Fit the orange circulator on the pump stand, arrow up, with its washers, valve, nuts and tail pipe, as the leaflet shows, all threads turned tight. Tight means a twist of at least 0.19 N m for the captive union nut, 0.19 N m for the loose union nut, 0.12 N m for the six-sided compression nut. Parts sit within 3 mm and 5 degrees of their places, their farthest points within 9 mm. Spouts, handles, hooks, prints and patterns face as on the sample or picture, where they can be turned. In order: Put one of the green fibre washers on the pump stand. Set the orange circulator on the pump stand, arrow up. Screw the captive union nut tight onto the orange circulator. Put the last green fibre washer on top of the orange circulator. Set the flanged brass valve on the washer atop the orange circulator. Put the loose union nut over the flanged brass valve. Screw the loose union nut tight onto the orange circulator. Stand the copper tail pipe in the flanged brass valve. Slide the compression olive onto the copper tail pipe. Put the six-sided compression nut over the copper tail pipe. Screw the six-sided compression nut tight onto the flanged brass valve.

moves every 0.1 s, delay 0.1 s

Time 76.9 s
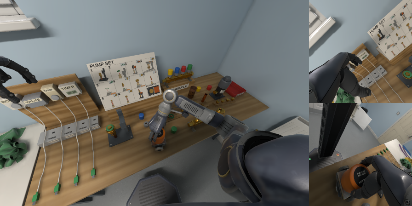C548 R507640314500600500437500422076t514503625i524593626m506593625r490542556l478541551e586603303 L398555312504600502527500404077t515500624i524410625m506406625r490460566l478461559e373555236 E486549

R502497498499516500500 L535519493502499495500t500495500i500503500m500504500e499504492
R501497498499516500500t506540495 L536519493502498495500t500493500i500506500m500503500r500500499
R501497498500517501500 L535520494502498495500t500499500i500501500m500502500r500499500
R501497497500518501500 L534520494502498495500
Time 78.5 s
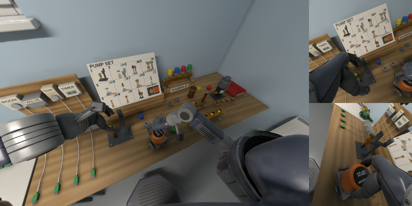C548 R507640314500600500401500515076t515502625i524593626m505593625r490543556l478542551e594616274 L459591304533593516538502407066t515494624i524413625m506413625r490459566l478461559e377563254 E486549

R501500499500513501500 L532522495502498495500
R505499501498508504500 L531524496502498495500
R510499504496503508500 L529526497502498495500
R516499507494500511500 L527528498502498495500
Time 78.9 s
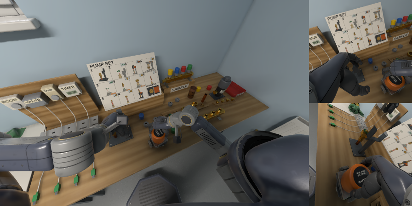C548 R508640314496600498404497529076t517502625i524593626m505593625r490543556l478542551e593619268 L474602303539590519540502408066t515494624i524413625m506413625r490459566l478461559e387566271 E486549

R520499508493500513500 L526530499502498494500e522520519
R522501510492500515500 L524531501502498494500e520525512
R522502511492500515500 L522533502502498495500e517532506
R521501511492500515500t501540494i498478499 L519535503502498495500e513531500
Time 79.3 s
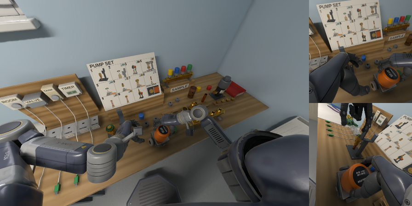C548 R515639318475596487407480530075t518503625i524593626m505593625r490543556l478542551e594619260 L485615303546586523543501410066t515494624i524413625m506413625r490459566l478461559e396576280 E486549

R520500509492500514500 L516535504503498495500e509524498
R518500508493500513500t499539494 L512534504503498495500e507519496
R517500508494500511500 L511532504502499495500e505515496
R513500506496500508500 L509526503501499496500
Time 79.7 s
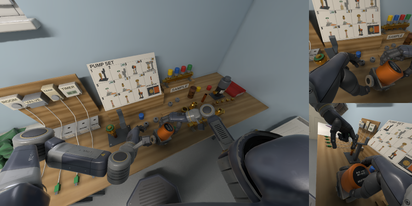C548 R522639322456587477413465533075t518503625i524593625m505593625r490543556l478542551e593620257 L492631305552581527546501411066t515494624i524413625m506413625r490459566l478461559e402588280 E486549

R509500504497500506500 L506518502501499498500
R505500502 L503509501
hold
Rt499539495m502480498
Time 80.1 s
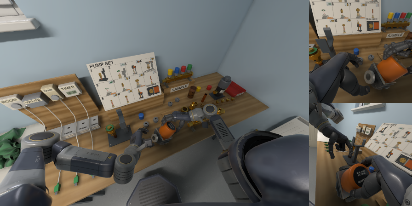C548 R524639323450582473415460535075t517503625i524593625m505593625r490543556l478542551e592621257 L494638307554579529547500412066t515494624i524413625m506413625r490459566l478461559e403593279 E486549

hold
hold
hold
L500499499
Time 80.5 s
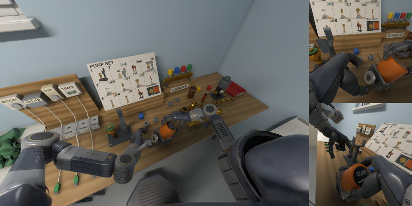C548 R524639323450582473415460535075t516502625i524593625m506593625r490543556l478542551e592620258 L494638307554579529547500412066t515494624i524413625m506413625r490459566l478461559e403593279 E486549

hold
hold
L504509503
L509519507500501500500
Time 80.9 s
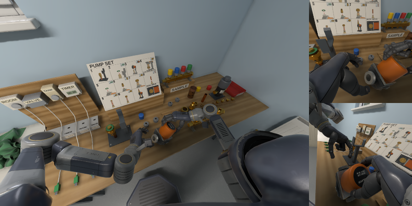C548 R524639323450582473415460535075t515502625i525593625m507593626r490543556l478542551e592620258 L494638307554579529547500412066t515494624i524413625m506413625r490459566l478461559e403593279 E486549

L511522508500502500500e506512497
L511520508e506517492
L509515505e506515493
L507510503e506509498
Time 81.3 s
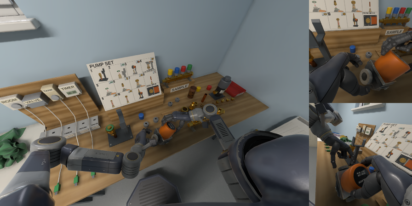C548 R524639323450582473415460535075t515502625i525593625m507593626r490543556l478542551e592621258 L499647311555579527545500411066t515494624i524413625m506413625r490459566l478461559e406598277 E486549

L506508502e505505501
L505507502e505504501
L503504501e503502501
hold
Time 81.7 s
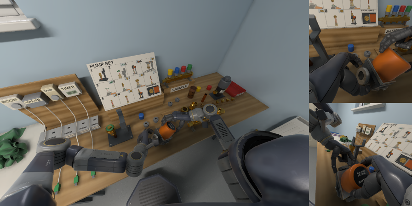C548 R524639323450582473415460535076t516502625i524593625m506593626r490543556l478542551e592620258 L501650312554579528545500411066t515494624i524413625m506413625r490459566l478461559e409601277 E486549

hold
hold
Lt500495500i500506500m500505500
hold
Lt500495500m500505500
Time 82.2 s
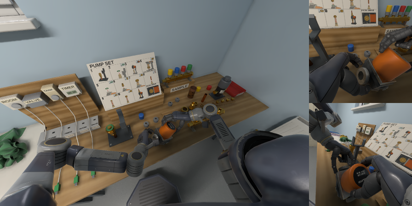C548 R525639323450582473415460535076t516502625i524593625m507593626r490543556l478542551e593620258 L501650312554579528546501411062t515492624i524414625m506415625r490459566l478461559e409602277 E486549

Lt500495500i500501500m500505500
Lm500505500
Lt500501500m501505500
Lm501505500
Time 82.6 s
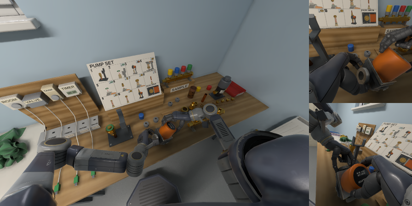C548 R525639323450583473415460535076t516502625i524593625m507593626r490543556l478542551e593620258 L501651312554579528546500411055t515488624i524414625m506422625r490459566l478461559e409602277 E486549

Lm500505500
Lm500505500
Lm500505500
Lm500505500
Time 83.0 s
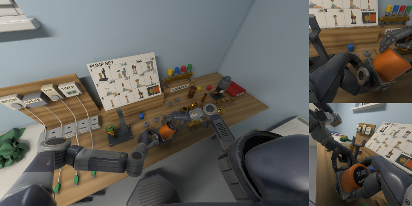C548 R525639323450583473415461535076t516502625i524593625m507593626r490543556l478542551e593620258 L501651312554579528545500411053t515490624i524414625m506428625r490459566l478461559e409602277 E486549

Lm500505500
Lm500505500
Lt501486499i500508500m500506498r500500499l501500499
Lt502471495i499515499m499512495r500500497l501500497
Lt503460490i499521498m499517492
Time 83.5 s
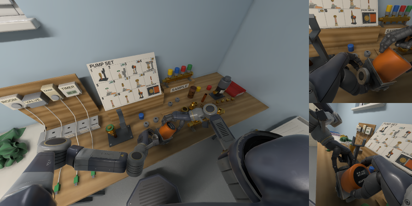C548 R525639323451583473415461535076t516502625i525593625m507593626r490543556l478542551e593620258 L501651312554579528545500411049t515488624i524415625m507432626r490459566l479461559e409601277 E486549

Lt503462490r500500497l501500497
Lt503462489i498525496m499518492r500500497l501499497
hold
Lr500500497l500500498
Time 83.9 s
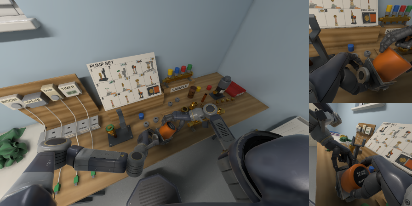C548 R525639323450583473415461535076t516502625i524593625m506593626r490543556l478542551e593620258 L501651312554579528546500411046t515485624i524414625m506433625r490460562l479461555e409602277 E486549

Li498526496l500500498
Lr500499497l500500498
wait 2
L501501499500501500500r500499498l500499499
hold
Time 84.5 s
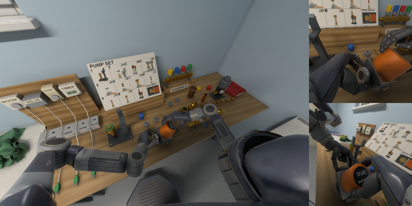C548 R525639323450583473415460535076t516502625i524593625m506593626r490543556l478542551e593620258 L501651312554579528546501411045t515485624i524414625m504434625r490459558l479460552e409602277 E486549

hold
Lt502471493i498520498m501513495
Lt501490499i499507500m501505499
L502500499t500501500i500499500m500499500r500500501
Lt500502500i500498500m499498500
Lt500503500i500496500m499497500
Lt500503500i500495500m500497500
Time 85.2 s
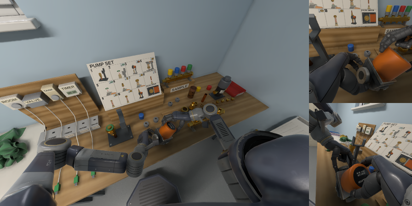C548 R525639323450583473415461535076t516502625i524593625m506593626r490543556l478542551e593620258 L501651312554579528545501411049t515487624i524413625m505431626r490458557l479459551e409602277 E486549

Lm500498499
L500499499i501495500
hold
L500499497i501497500
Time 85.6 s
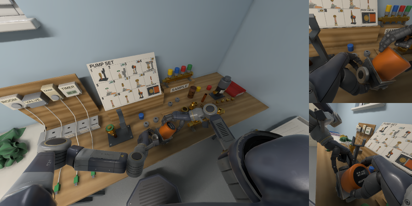C548 R525639323450583473415460535076t516502625i524593625m506593626r490543556l478542551e593620258 L501650312555579528545500411056t515489624i524409625m504428625r490458557l479459551e409601277 E486549

L500500496
L501500496
hold
Li500501500
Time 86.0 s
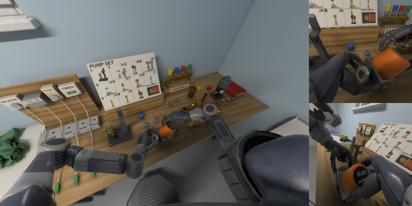C548 R525639323450583473415460535076t515502625i525593625m507593626r490543556l478542551e593620258 L501651311555579528545500411057t515490624i525406625m504428625r490458557l479459551e409602277 E486549

Li499502500
Lt500495500i499505500m502499501r500502509l500502508
L500500499i499506500
Lt500495500i500506500
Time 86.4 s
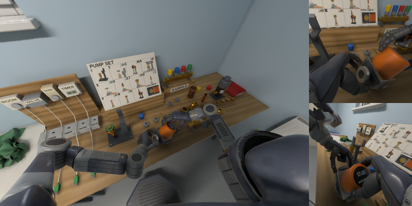C548 R525639323450583473415460535076t515502625i525593625m507593626r490543556l478542551e593620258 L501651311555579528545500411053t515486624i524409625m506427626r490460564l478461558e409602276 E486549

Lt500496500i500506500
Lt500496500i500501501
Lt500496500
Lt501488498i499508500m500507498r500500499l501499499
Lt502474494i499516499m500514495r500500497l501499498
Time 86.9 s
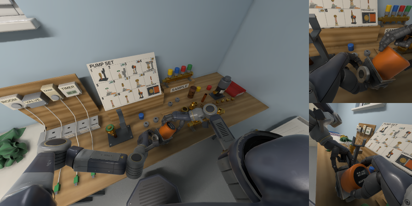C548 R525639323450583473415460535076t515502625i525593625m507593626r490543556l478542551e593620258 L501650311555579528545500411049t515483625i524410626m506427626r490460566l478461559e409602276 E486549

Lt503464488i499523498m499519493l501500497
Lm499516494r500500497l500500497
Lt504463488i498525498m500517494r500500497
Lt503464488r500500497l500500498
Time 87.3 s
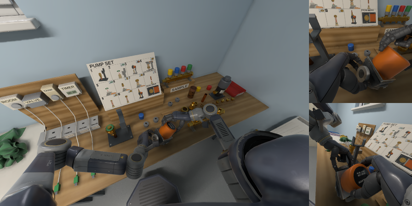C548 R525639323450582473415460535075t515502625i524593625m507593626r490543556l478542551e593620258 L501651311554579528545501411045t515480624i524410625m505431625r490460563l479461556e409602276 E486549

Li498526497r500500497l501499498
hold
Lr500500497l500499498
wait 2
Lt501481496i498513500m500508498
Lt501500500i499500500m500501500r500500501l500500501
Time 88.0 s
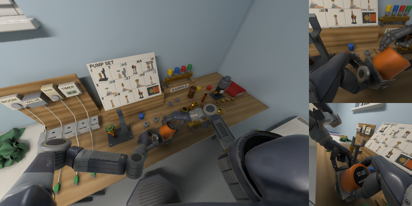C548 R525639323450582473415460535075t515502625i524593625m507593626r490543556l478542551e593620258 L501651311554579528545500411045t515480624i525411625m506431625r491460558l479459552e409602276 E486549

Lt500502500i500498500m500499500
Lt500502500i500497500m500498500
Lt500503500i501496500m500497500
Lt500502500
L500499500499499499500i501496500m500499499
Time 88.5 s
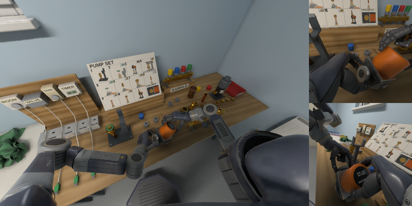C548 R525639323450582473415460535075t515502625i524593625m507593626r490543556l478542551e593620258 L501651310555579528545500411052t515484624i524408626m506427626r491460559l478459553e409602276 E486549

L499498499498498499500
L498496498497496499500
L499495498495493498500i500501500
L501496498495493497500i500503500
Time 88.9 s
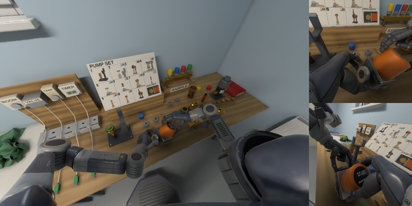C548 R524639323450582473415460535075t515502625i525593625m507593626r490543556l478542551e593620258 L501650310555579528548497412054t515485624i525405626m506426625r491460559l479459553e409603276 E486549

Rt502539495i496478500 L502497499497495498500t500502500i498506500m500494501r499500507l500502506
L503498499498497499500i499511500
L503500500i499511500
L501501500500499500500t500495499i500499500m500501499r500499501
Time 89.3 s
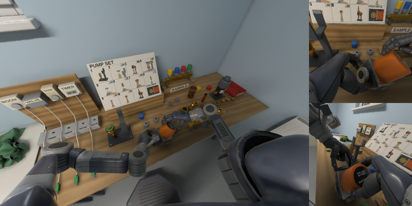C548 R524639323450582473415460535076t515503625i524593625m507593626r490543556l478542551e593620258 L502648310555579528555491417054t515486624i524412626m506421626r490461564l478461558e411606275 E486549

L501501500t501488498i499499500m500505498r500499498l501499498
Lt500501500i500503500m500499500r500500501l501500500
Lr500500501
Lt499507501i500506500m500497501
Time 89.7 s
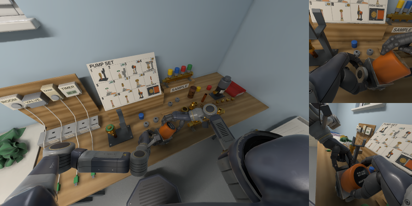C548 R524639323450582473415460535076t515502625i524593625m506593626r490543556l478542551e593620258 L502649311555579528556491417049t515483624i524417626m506421625r490460565l479461559e412606275 E486549

Lt500503500
Li500503499
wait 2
L500501499i500498500
Le500497503
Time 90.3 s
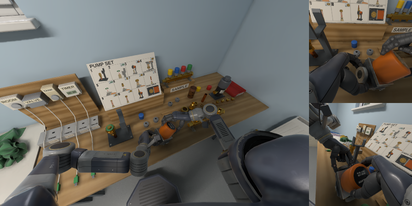C548 R524639323450582473415460535076t516502625i524593625m506593626r490543556l478542551e593620258 L502649311555579528556491417051t515487624i524422625m506419626r490460566l479461559e412606275 E486549

hold
L501500499i500498501
hold
Lt500495501i500503501m500505500
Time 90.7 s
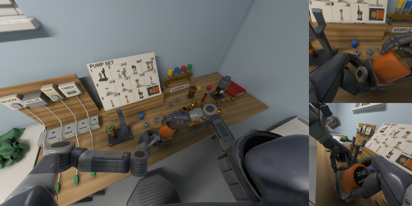C548 R524639323450582473415460535076t516502625i523593625m506593626r490543556l478542551e593620258 L502649310555579528556491417052t515487624i523420625m506419626r490460566l479461559e413606275 E486549

Lt500495500i500505500
Lt500495500m500505500
Lt500495500i500506500m500500499
Li500506500
Lt500501500i500503500m500499500
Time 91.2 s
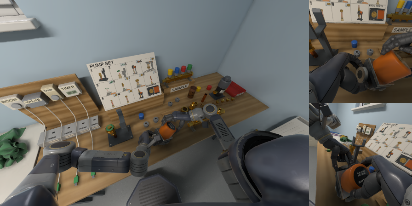C548 R525639323450583473415460535076t516502625i523593625m506593626r490543556l478542551e593620258 L502649311555579528556491418043t515482625i523424626m506422625r490460566l479461559e413606275 E486549

Lt501487498i500507499m500508499r500500499l500499499
Lt502473493i499514497m500515497r500500497l500500498
Lt503462487i498520495m500519494l501500497
Rt500539495 Lr500500497l501500497
Lt503463486i498522494m500520493r500500497
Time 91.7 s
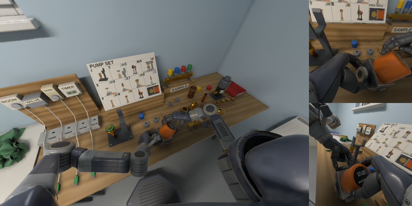C548 R525639323450583473415460535076t516502625i523593625m506593626r490543556l478542551e593620258 L502649311555579528556491418039t516479624i524425626m506425625r490460563l479461557e413606275 E486549

Lr500500497l500500498
Lr500500497l500500498
hold
Lr500499497l500499498
hold
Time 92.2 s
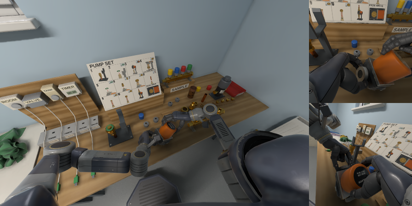C548 R525639323450582473415460535076t516502625i523593625m506593626r490543556l478542551e593620258 L502649311555579528556491418039t516479624i524425626m506425625r490460559l479460553e413606275 E486549

hold
R500494499 L501494499r500499499l500499499
R501487499 L501487499
R501477499t501540495i499480500e508493505 L500477499
R500468497500500501500e510491507 L499468499501501501500r499499499l500499499
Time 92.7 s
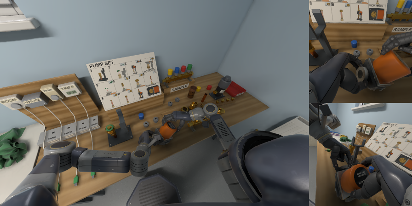C548 R525638323450583473415460535076t514501625i522592626m506592626r490543556l478542551e593620257 L502647310555579527556490418039t516479624i524426626m506425625r490459557l478459552e413606275 E486549

R502461497500501503500e509492506 L498461498500502503500
R504461497500502504500e508493504 L499458498500503504500
R506464498499502505500e507494502 L500459500500503505500
R507466498498503506500e506495502 L501461501499504506500
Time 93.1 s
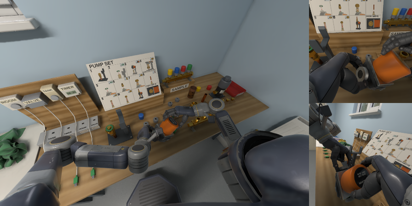C548 R525624323446580474418457537076t513501625i523592626m506592626r490543556l478542551e596618258 L502633310552581526555492417039t516479624i524426626m506425625r490458556l478458551e415602280 E486549

R507466498498503506500e506496501 L500461501499504506500
R506467498499503506500e506496502 L500460500499503506500
R506466498499502506500e506496502 L500460499499503506500
R506466497499502506500e506494503 L500460500499504506500e514474519
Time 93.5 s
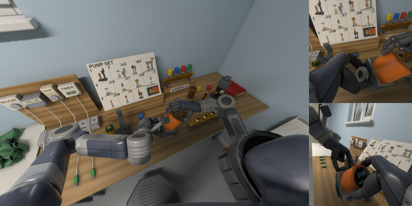C548 R528609322436573475425449543076t513501625i523592626m506592626r490543556l478542551e597616258 L503615311544587521550495414039t516480624i524426626m506425625r490458556l478458551e423592290 E486549

R506467497499503506500t504541495m500481498e507494502 L500460500499504506500e510463520
R506467498499503506500e506495503 L501460500499503506500e507452521
R506467498499503506500e506494503 L501460500499503506500e505446516
R506467498498503506500e507494503 L500460501499504507500e503444511
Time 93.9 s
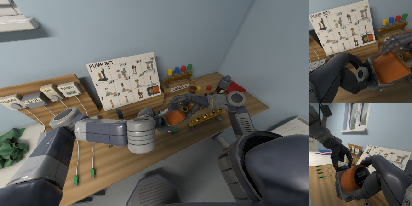C548 R529597322429567477432444547076t514501625i523592626m506592626r490543556l478542551e599615258 L504601311538591517546497411039t517480624i524426626m506425625r490458556l478458551e427579297 E486549

R505469499498504508500e504497502 L499460504499504508500e501443506
R503472502498505510500e500500501 L498460507498504509500e499443501
R501477505497506511500e495504499 L497463511498505511500e497444495
R499484508497506512500e490509498 L495469515498506512500e496448491
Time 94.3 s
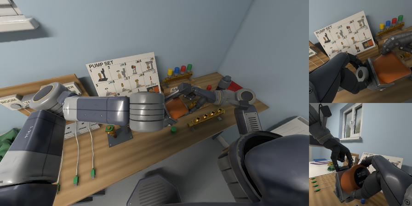C548 R531584322421557480442438553076t514501625i523591626m506592626r490543556l478542551e599615257 L504585313527595512541500409039t517480624i525426626m506426625r490458556l478458551e429555300 E486549

R497494511497506513500e483514496 L493477518497506512500e496459489
R494501513497507513500e477518495 L492484521497507512500e499475493
R492506514497507513500e469522495 L491490522498507513500e502487496
R491509514497507512500e461523496 L491493522498506513500t500462486r500499499e504491498
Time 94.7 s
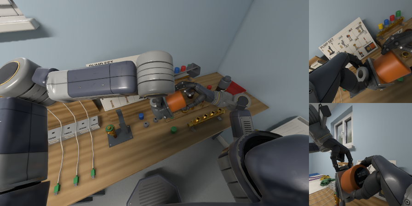C548 R529581327409540485460431561076t514501625i523591626m506592626r490543556l478542551e591621255 L502576321509599505531502405039t517480624i525426626m506426625r490458556l478458551e428538297 E486549

R490511513497507512500e456522496 L492495522498506513500e506492499
R489511513497507513500e454519495 L492495522498507513500e506493499
R488510512497507513500e454515495 L492495522498507513500e507494500
R487510511497507512500t505542495i498482499m500483497e457510495 L492495521498506512500e509495500
